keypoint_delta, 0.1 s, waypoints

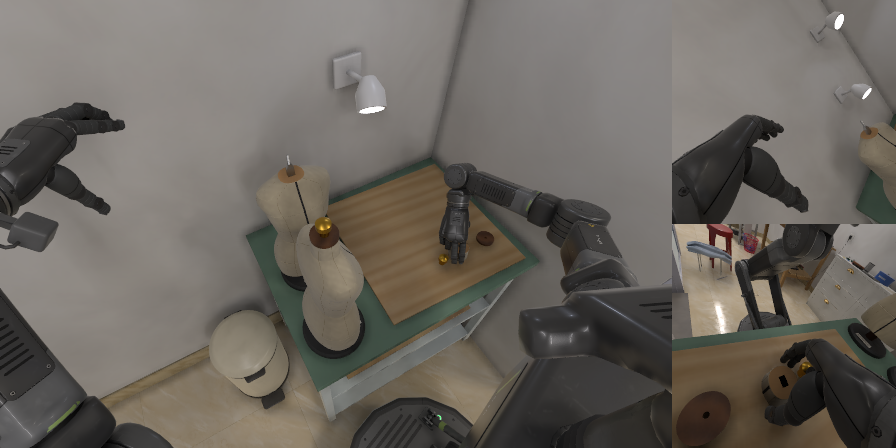R 338 884 570, 20 98 -7, -32 0 -95, 70, tips 15 4 124, 24 89 125, 6 89 125, -10 40 66, -21 39 60. L -325 324 354, 9 82 57, -13 57 -81, 96, tips 15 12 123, 21 -106 124, 4 -106 125, -13 -107 122, -28 -104 102. Base. Camera 1640, -3 80 60, 100 3 0

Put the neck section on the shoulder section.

R500500500493500480507500521t500512500i500489500m500488500l501500499 L499500500503500500501500499i500500500m500500500 B500500500
